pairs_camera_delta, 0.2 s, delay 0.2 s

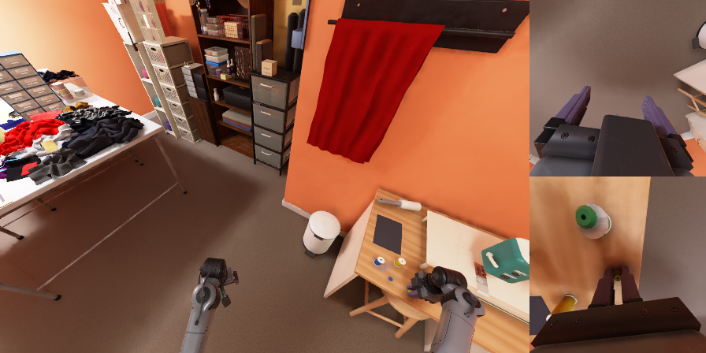R 638 499 764, 0 68 73, -39 67 -63, 17. L -170 456 747, 0 68 73, 96 -21 20, 94. Base. Camera 915, 0 -68 -73

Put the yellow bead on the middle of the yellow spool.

R: position x=+0 y=-14 z=-14 grip=-17 | L: position x=+0 y=+0 z=+0 | base forward=+0 left=+0 turn_left=+0.0
